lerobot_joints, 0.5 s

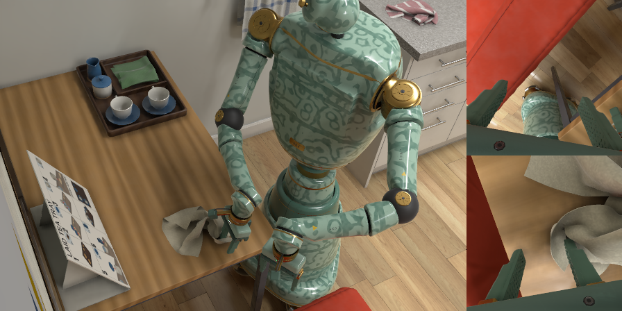R joints 46 -4 -67 61 53 -100 -66, 478 12 785, 21 -11 -97, -43 -90 1, 51. L joints 76 39 -85 80 105 -96 -101, 532 246 916, 1 -1 -100, 14 -99 1, 90. Torso joints 384. Base. Camera 1296 654 2301, -54 -42 -73, -67 74 6
{"right_j1.pos": 46.1, "right_j2.pos": -3.7, "right_j3.pos": -66.5, "right_j4.pos": 61.2, "right_j5.pos": 53.1, "right_j6.pos": -100.4, "right_j7.pos": -65.5, "right_grip.pos": 46, "left_j1.pos": 75.5, "left_j2.pos": 38.6, "left_j3.pos": -84.7, "left_j4.pos": 79.9, "left_j5.pos": 104.9, "left_j6.pos": -95.7, "left_j7.pos": -101.1, "left_grip.pos": 82, "t1.pos": 383.5, "forward.pos": 0.0, "left.pos": 0.0, "turn_left.pos": 0.0}

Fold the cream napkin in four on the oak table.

{"right_j1.pos": 45.2, "right_j2.pos": -2.8, "right_j3.pos": -67.5, "right_j4.pos": 60.9, "right_j5.pos": 51.4, "right_j6.pos": -97.1, "right_j7.pos": -66.6, "right_grip.pos": 40, "left_j1.pos": 75.5, "left_j2.pos": 38.5, "left_j3.pos": -84.7, "left_j4.pos": 79.8, "left_j5.pos": 105.0, "left_j6.pos": -95.8, "left_j7.pos": -101.1, "left_grip.pos": 82, "t1.pos": 383.4, "forward.pos": 0.0, "left.pos": 0.0, "turn_left.pos": 0.0}
